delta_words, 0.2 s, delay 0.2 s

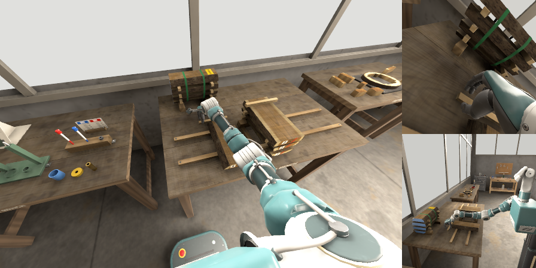R 2 611 633, 1 100 3, -26 -3 97, 29, tips 15 25 124, 24 68 125, 7 68 126, -10 40 66, -22 39 60. Base. Head -15 50. Camera 647, 0 77 64, 100 0 0

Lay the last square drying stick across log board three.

R down 21 away 1 tipaway 0 close 29t500508500i500489500m500490499r500500500l500500500 B500500500 E500500
